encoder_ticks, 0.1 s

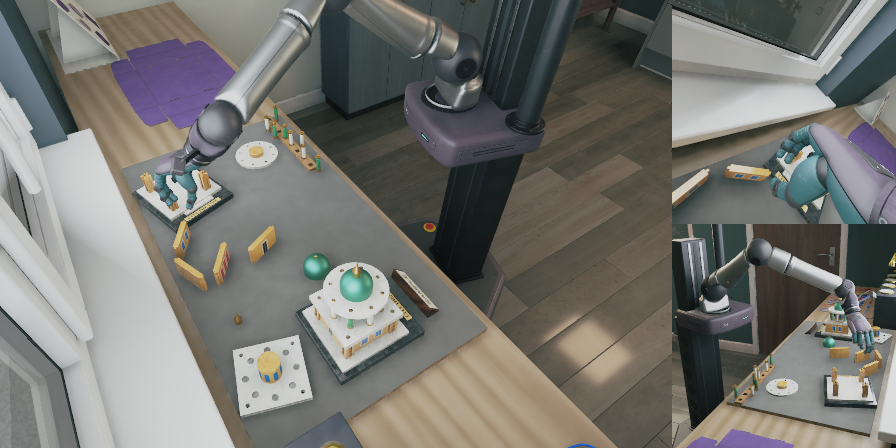R joints 3 59 40 67 -82 57 97, 737 133 128, 9 6 -99, 81 -59 4, 28, tips 15 25 124, 24 68 125, 6 68 125, -10 41 66, -21 39 60. Torso joints 656. Base. Camera 603 901 798, -18 -66 -73, -96 27 -1
2088,2722,2507,2809,1120,2694,3153,28,15,25,124,24,68,125,6,68,125,-10,41,66,-21,39,60,656,0,0,2048

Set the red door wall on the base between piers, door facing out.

2042,2712,2520,2838,1121,2697,3112,28,15,25,124,24,69,125,6,69,125,-10,41,65,-21,39,60,656,0,0,2048
